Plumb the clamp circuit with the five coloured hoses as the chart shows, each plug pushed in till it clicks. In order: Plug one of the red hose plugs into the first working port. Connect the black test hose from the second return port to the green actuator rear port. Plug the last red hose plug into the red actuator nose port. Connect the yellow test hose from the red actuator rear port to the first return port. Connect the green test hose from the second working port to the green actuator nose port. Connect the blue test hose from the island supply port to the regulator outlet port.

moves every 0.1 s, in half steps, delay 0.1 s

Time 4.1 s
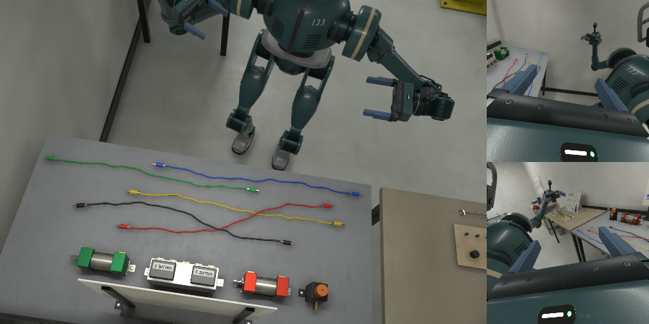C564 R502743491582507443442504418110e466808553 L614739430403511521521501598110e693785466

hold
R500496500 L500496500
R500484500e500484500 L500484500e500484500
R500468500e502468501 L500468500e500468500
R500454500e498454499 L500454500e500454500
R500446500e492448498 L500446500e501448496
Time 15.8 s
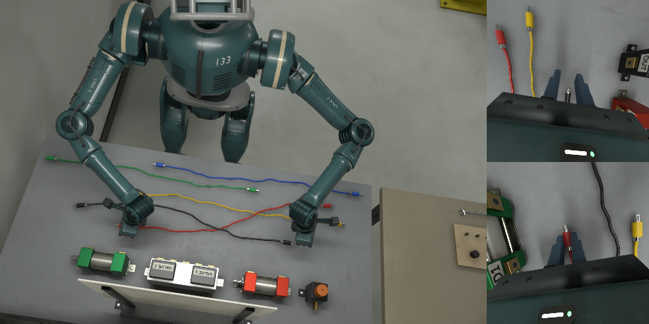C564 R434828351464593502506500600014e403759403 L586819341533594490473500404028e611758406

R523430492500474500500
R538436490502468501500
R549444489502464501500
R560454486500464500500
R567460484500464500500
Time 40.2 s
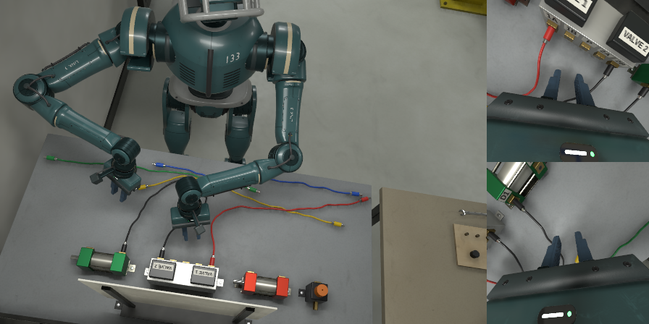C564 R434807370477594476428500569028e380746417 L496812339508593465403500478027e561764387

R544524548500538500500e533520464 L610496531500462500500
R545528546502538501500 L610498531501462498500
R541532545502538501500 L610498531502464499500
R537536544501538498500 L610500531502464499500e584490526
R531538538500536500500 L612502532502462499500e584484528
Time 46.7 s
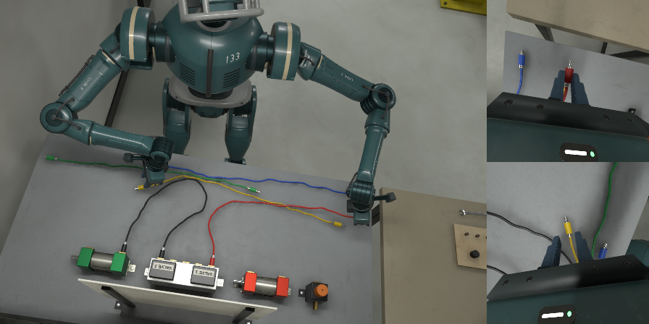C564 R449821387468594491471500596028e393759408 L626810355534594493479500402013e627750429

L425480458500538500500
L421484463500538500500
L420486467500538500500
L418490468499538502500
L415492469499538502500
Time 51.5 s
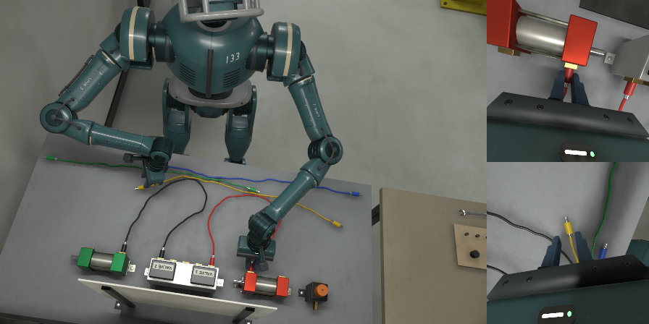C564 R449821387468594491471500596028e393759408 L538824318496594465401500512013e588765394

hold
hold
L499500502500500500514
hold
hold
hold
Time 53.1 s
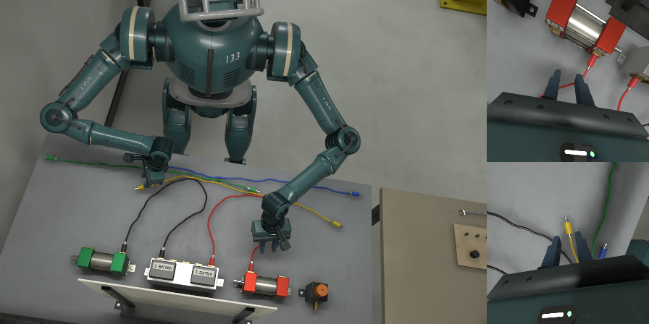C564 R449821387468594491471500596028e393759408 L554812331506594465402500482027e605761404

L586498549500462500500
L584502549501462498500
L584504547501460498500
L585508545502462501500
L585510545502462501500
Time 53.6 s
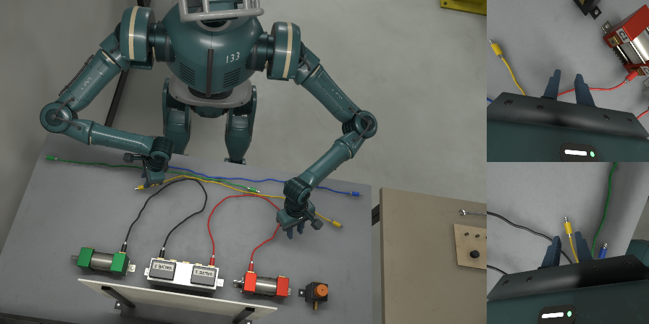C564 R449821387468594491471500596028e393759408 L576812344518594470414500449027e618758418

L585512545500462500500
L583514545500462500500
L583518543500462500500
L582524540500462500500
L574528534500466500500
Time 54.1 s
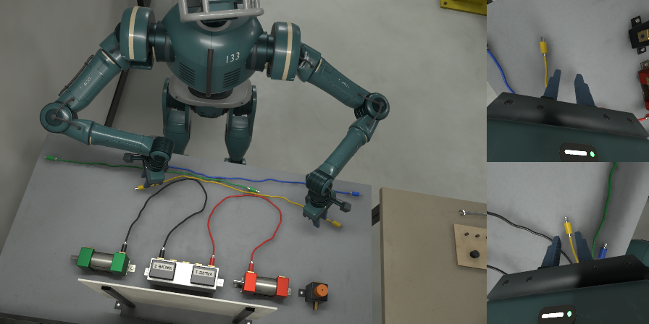C564 R449821387468594491471500596028e393759408 L599815356527594477437499422027e626753431

L559528525502472499500
L537522515502480499500
L521516506500488500500
hold
hold
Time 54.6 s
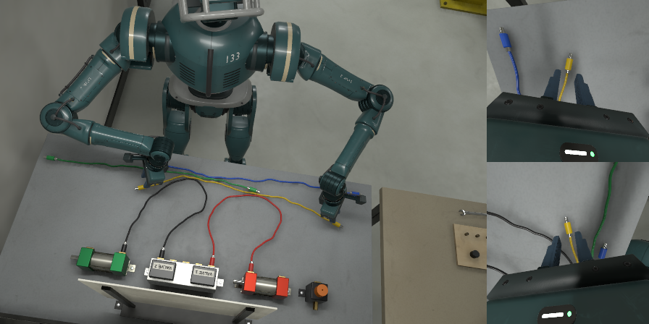C564 R449821387468594491471500596028e393759408 L610821361531594484454500411027e628752434

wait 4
L498500499
hold
hold
hold
R496512499 L503510497
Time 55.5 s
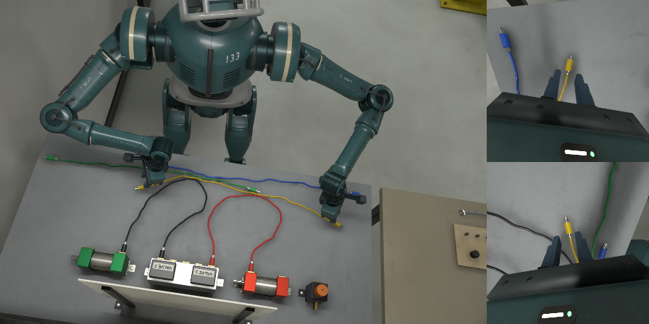C564 R449821387468594491471500596028e393759408 L610821361531594484454500411027e628752434

R492524500 L508524494
R488538499500498500500 L511538491
R486546498500496500500 L513546489e491514487
R486542498 L513542491e493510490
R490532497 L510530493
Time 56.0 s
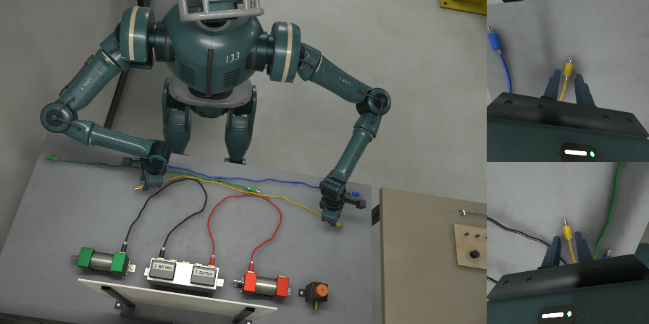C564 R446830387468594491470500595028e392762410 L612830359531594484454500411027e626755432

R494522498 L507520496
R496514499 L504514499
hold
hold
R498504499500500500500
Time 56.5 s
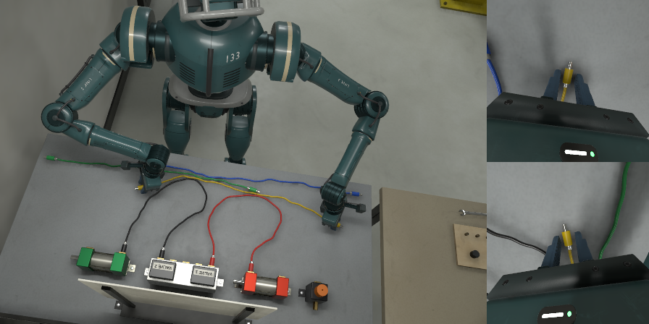C564 R445833386469594490470500595027e392763411 L614833358531594484454500411027e625756431

R498504499500500500473 L500502500500500500473
hold
hold
hold
hold
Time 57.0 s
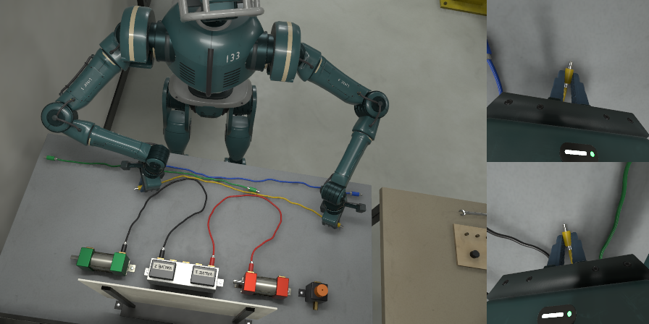C564 R445833386469594490470500595014e392763411 L614833358531594484454500411013e626756431

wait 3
R498492499 L501492498
R498480499 L499478498
R501458488500496500500 L496456491500504500500
R503440476500490500500 L493442481500512500500
R506434456500480500500 L487434467500522500500
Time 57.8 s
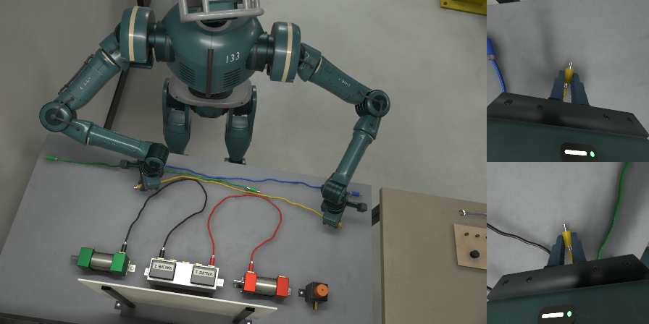C564 R445827385469594489468500595014e391759410 L613827357530594483451500413013e626753431

R513434439500472500500 L480434455500532500500
R527438429500466500500 L467438447500538500500
R538442424500464500500e530462461 L457444446500538500500
R556450422500462500500 L444452449500538500500
R568458424500462500500 L437458451500540500500
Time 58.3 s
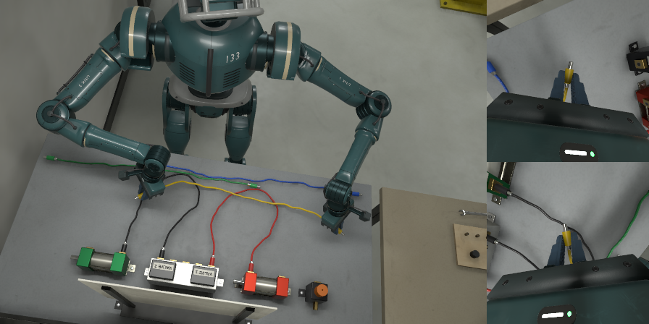C564 R452811367473594481442500582014e397750401 L605811344524594474427500432013e624753425

R577468426498462499500 L428468454500540500500
R585478429498460499500 L422478459500540500500
R592490433500460500500 L419490464500538500500
R597502436500460500500 L418502466500538500500e470506460
R598518441499460498500 L420518469500540500500
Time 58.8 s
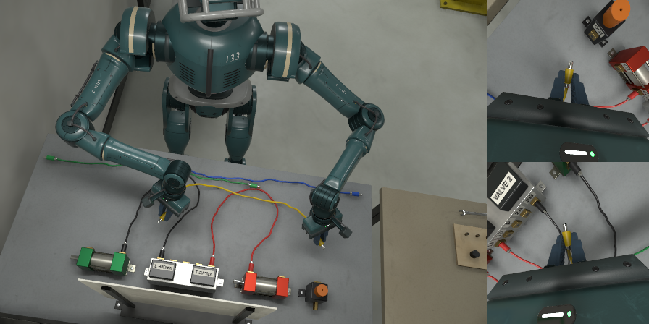C564 R474804348481595473417499556014e417747390 L585805333513594468407500462013e616755413

R593532445499460498500 L422532474499540502500
R580546452498462499500 L430546476499538502500
R568556457498466499500 L440554477498538499500
R549562466498470499500 L456560479498536499500
R532562474501474498500 L470558483500530500500
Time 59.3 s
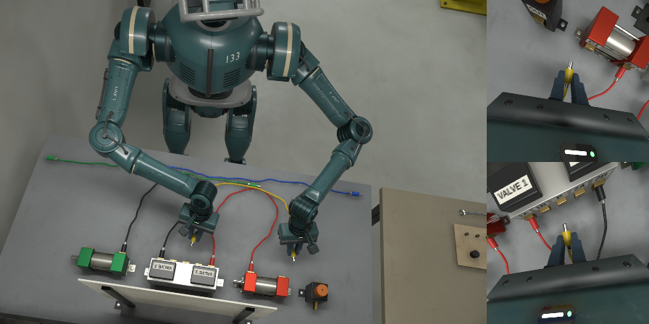C564 R496815335491594468403500525014e435752387 L567815326501594465400500498013e608761407

R517548484500480500500 L482544489499522502500
R509532492498488499500 L491528493499514502500
R501516496 L496514499500506500500
hold
L500500500
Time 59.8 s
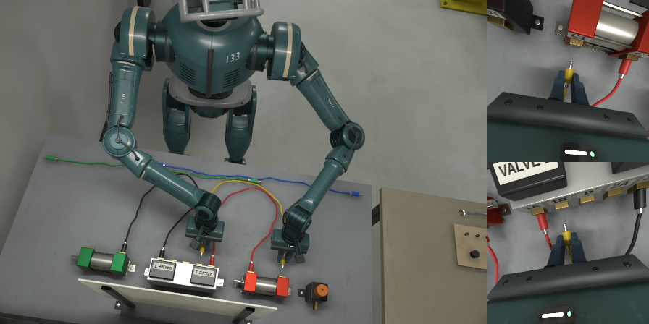C564 R499824332496594467401500513014e438756388 L563824324496594465401500512013e605763406

hold
hold
R499500496 L500500494
R497500489 L498498487
R496500484 L497498480
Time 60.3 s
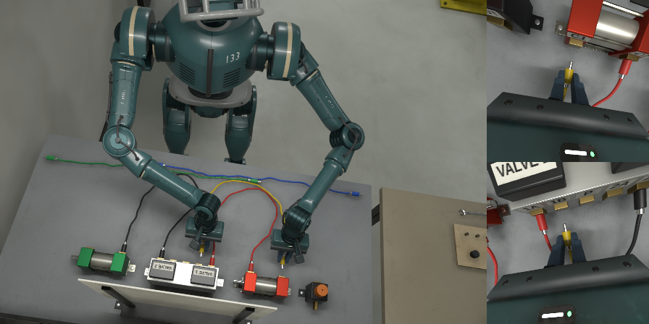C564 R499824331496594467401500513014e439756388 L563824323496594465401500512013e604763405

R495498480 L498500479
R495498480 L496500478
R495500480 L498498479
R495500480 L497498480
R497500480 L497500480
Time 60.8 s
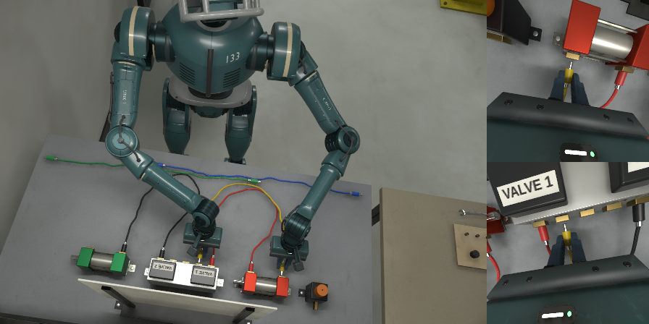C564 R497824326496594467401500513014e441755388 L563824317496594465401500512013e600763401

R495500480500500500500 L496500478
R495500476 L495500476
R494500471 L495500474
R494502469 L494500469
R494502469496500501500 L494502469
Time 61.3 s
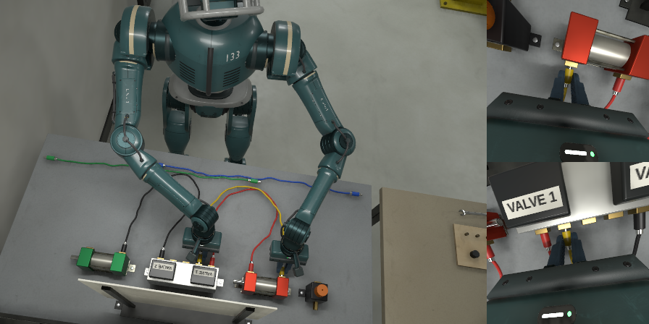C564 R497824324496595469401500513014e445755388 L562824315496594467401500512013e596763398

hold
R497502482 L497502482
R496502491 L497502489
R497502497 L497502495
R499502502 L498502501
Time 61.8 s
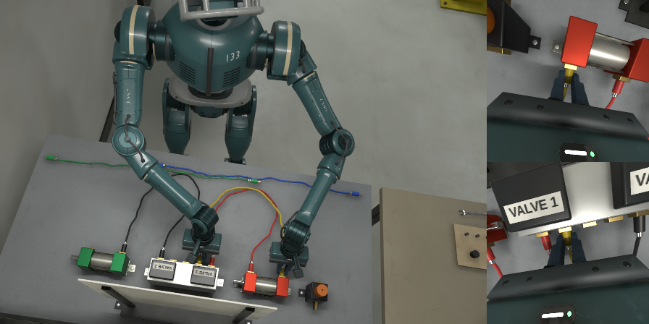C564 R497824323496595468401500512014e443755388 L562824314496594466401500512013e597763399

R499502504
L498500501
hold
hold
R497502503502500501514 L498500501500502500514
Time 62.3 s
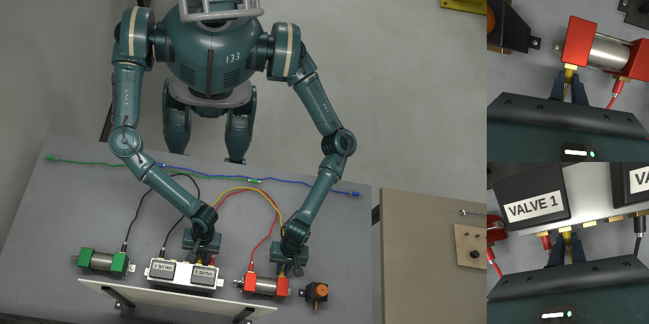C564 R497824323496594467401501512014e443755388 L562824314496594465401500512013e598763400

hold
hold
R500500500
R502496501 L501498502
R501488504 L503490505
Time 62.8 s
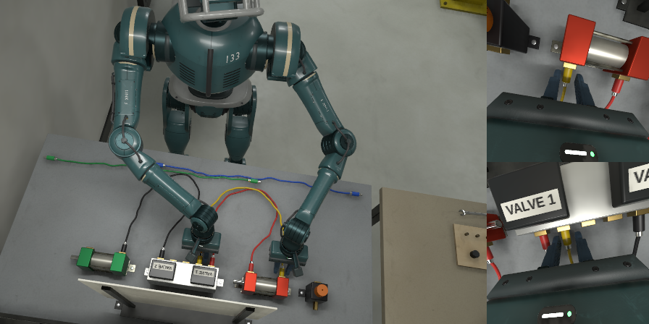C564 R497824323496595468401500512028e443755388 L562824315496594465401500513027e598763400

R494474513500504500500 L501476513500496500500
R480462526500510500500 L500462523500488500500
R462456539498516499500 L496458536502480501500
R440460551500524500500 L492462550502472501500
R423470559500530500500 L485470560502466501500
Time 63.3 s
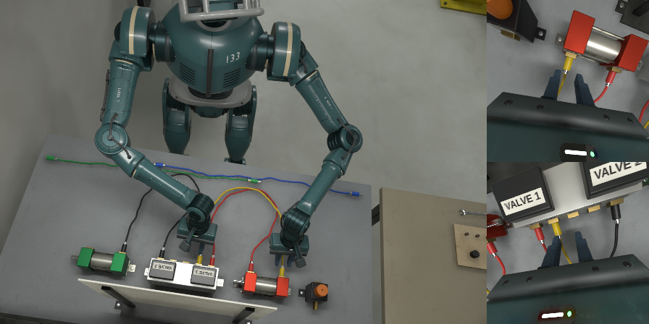C564 R489815332493594468403500524028e430751388 L561815322500594465400500499027e604761403

R413478563500532500500 L481480565502462501500
R410488561502532501500e414486523 L481488567502462501500
R406492560502532501500 L480494569504462501500
R405494562502532501500 L478496571504462501500
R405496562502532501500 L478498571502462499500
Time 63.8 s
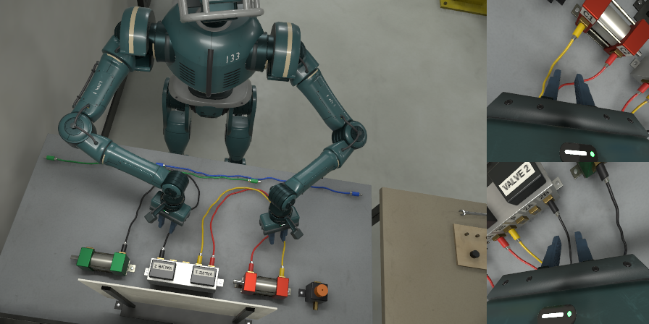C564 R465811348484594471414501550028e407748395 L556811341511594469406499465027e607762406

R405500562502534501500 L476502570502462501500
R405502562502534501500 L476504570504462501500
R405502562500532500500 L476504570504462501500e490514499
R404500560500532500500 L477506573502462501500
R404502560502532501500 L478506571502462501500e490514499
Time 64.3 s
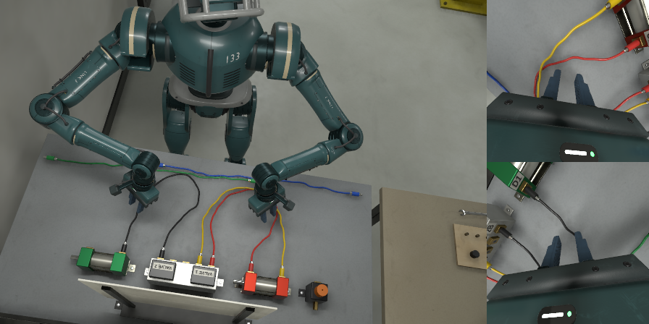C564 R440810364476594477432501574028e386748410 L550812360520595476424500435027e605766407

R405504562502532501500 L476508570501460502500e490502491
R405506562502532501500 L474510569501462502500e490490485
R406506560501532502500 L476512570504462501500e488490484
R408506561501532502500 L478512571504462501500e488492484
R408506559500532500500 L478516571501462502500e485496485
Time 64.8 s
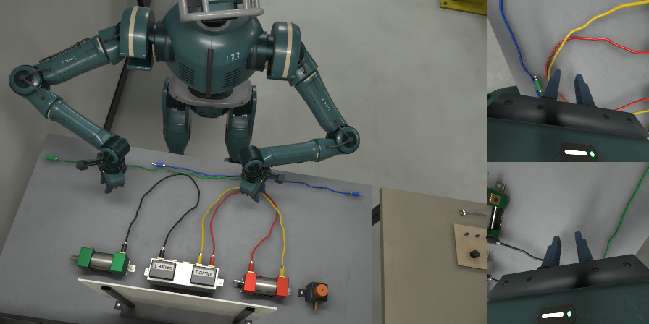C564 R415812380470594486457500590028e372744431 L543815379526596486451500413027e602765404

R404506560500532500500 L478520569501462502500
R406508560500532500500 L479524565501462502500
R408510559502532501500 L483528558501464502500
R408512559502532501500 L489528545501472502500
R406514558500532500500 L496522530500480500500
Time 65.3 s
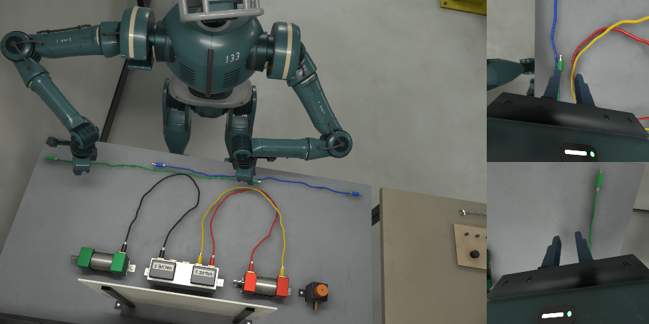C564 R390814396468595495486500599028e365738455 L539821395527596495482500402027e598772405

R409516557500530500500 L498514516500490500500
R414520552499528502500
R427522546499526502500
R445520532500520500500
R465516521502512501500
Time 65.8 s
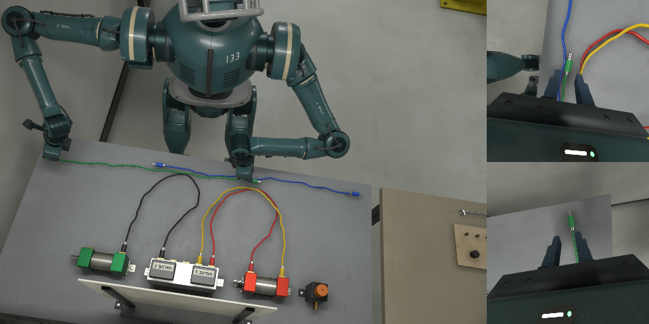C564 R369820408468595503510500599028e364732469 L538823397527596496486500401027e598774406

R483510510502506501500
R495504503
hold
hold
hold
R498512499 L504512499499498496492
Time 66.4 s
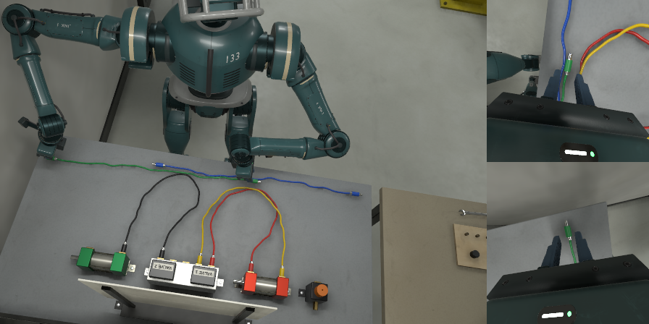C564 R367821410468594505513500599028e364732470 L538823396527596496486500401027e598774406

R498526499 L511522497500498494500
R496542501 L514530496500498494500
R494550500 L514534496500498494500
R494544500 L511530499
R494532500 L507520498
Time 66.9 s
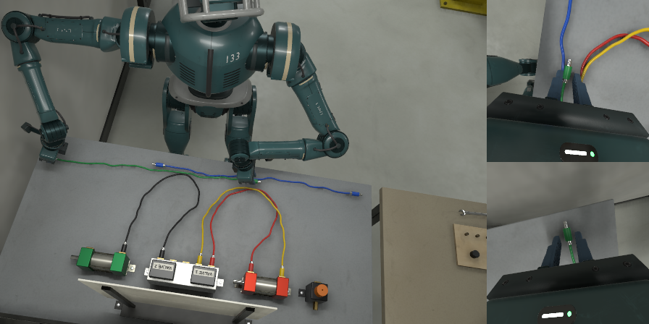C564 R366831410468595505513499599028e364735465 L541830396532595496488500401019e598776408

R494520500 L503512497
R496512501 L502506494498500499497
L499502489
L498500487500500500500
L498504491
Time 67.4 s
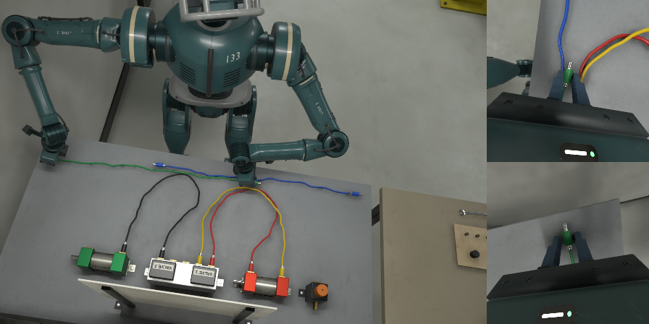C564 R365834410468595504513500599027e364735464 L542832394532595496488500401016e598776407

L499508496
L499510498
R498506501500502500473 L499514498500500500483
hold
hold
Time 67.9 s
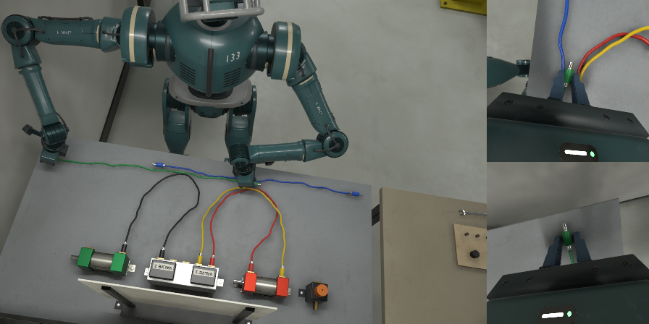C564 R365834410468595504514500599015e364735464 L542832394532595496488501401014e597776407

hold
hold
hold
R497496497 L499504496
R497482495500498500500 L499492496
R499462489500494500500 L497472489498504501500
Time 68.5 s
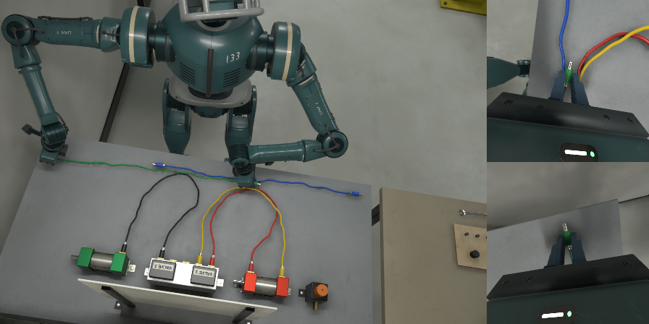C564 R364832410468595504513500599014e364735465 L541832393532595496488500401013e598776407

R501448482500490500500 L495452480500510500500e500472479
R502446463500480500500 L490444462500520500500
R501450446500472500500 L485448444500530500500
R504454437502466501500 L478454431500536500500
R511456432502464501500 L472456430500538500500e476456460
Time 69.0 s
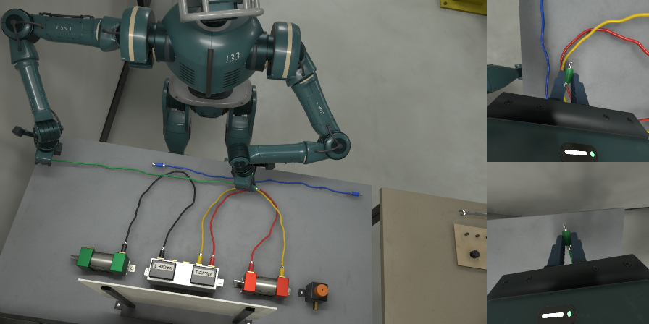C564 R365819399467595498493500600014e364734465 L538819382530595490467500406013e595768400

R518460430500464500500 L463458431498538499500e471444454
R524462430498464499500 L459462434498538499500e469440456
R532466432500462500500 L452464436500538500500e463444460
R538468432500462500500 L447468437500538500500e459458468
R542472433500462500500 L440472439500538500500
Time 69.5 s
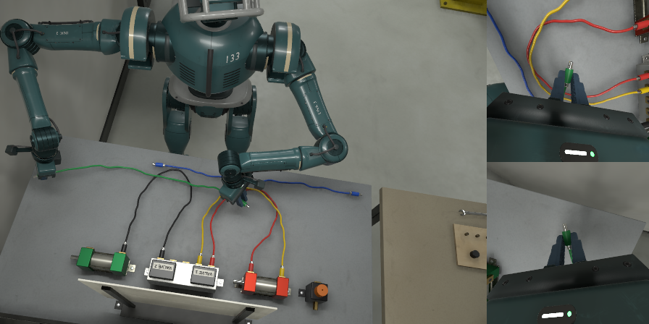C564 R372809381470595487459500591014e364737456 L527809364525594479436500423013e586754389

R548478433500462500500 L435478444500538500500
R554484436500462500500e507504448 L431482449499538502500
R559486440498464499500 L428486452499538502500
R563492441498464499500 L425492456498538501500
R564500443501462498500 L425498458498538499500
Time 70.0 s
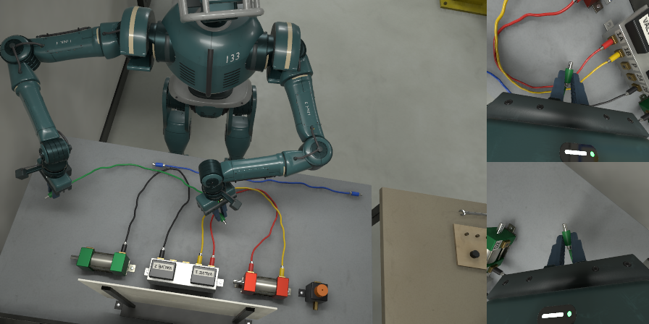C564 R387804364476594477431500572014e367739443 L508804350516595472414500450013e572749383

R565508446501460498500 L424508462500538500500
R567514448500462500500 L423514463499538502500
R566524452500462500500 L426524468499538502500
R561532453500462500500 L429534471500536500500
R555542460498462499500 L435544473500536500500
